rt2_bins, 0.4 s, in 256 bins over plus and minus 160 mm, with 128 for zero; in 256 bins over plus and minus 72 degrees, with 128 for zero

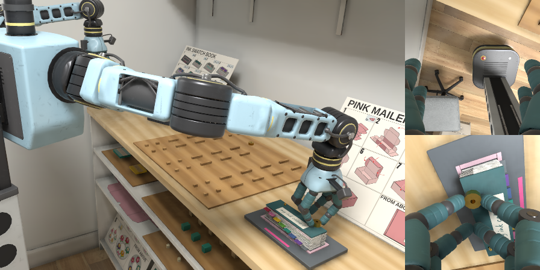R 345 -634 66, 5 7 -100, -80 60 1, 15, tips 18 -15 130, 19 16 131, -19 7 128, -19 -6 127. L 416 222 237, 0 0 -100, 0 -100 0, 112, tips 19 66 131, 19 -66 131, -19 -66 131, -19 66 131. Base. Camera -401 -877 538, 74 56 -36, 62 -79 4

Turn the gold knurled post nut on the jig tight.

0 134 118 128 127 128 48 254 128 129 127 128 127 128 128 127 128 128 129 128 128 128 128 128 128 128 0 128 128 128 128 128 128 128 128 128 128 128 128 128 128 128
